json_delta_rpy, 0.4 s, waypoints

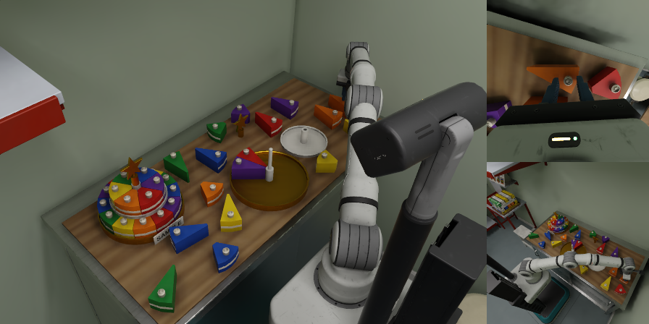R 486 -652 983, 7 -18 -98, -94 -35 0, 34. Base. Camera -180 646 1941, 51 -53 -68, -72 -69 0

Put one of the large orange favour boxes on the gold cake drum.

{"arm": {"position": {"x": 0.2, "y": -0.5, "z": -8.9}, "rotation": {"roll": 0.2, "pitch": 0.3, "yaw": 0.3}, "grip": 0.26}}
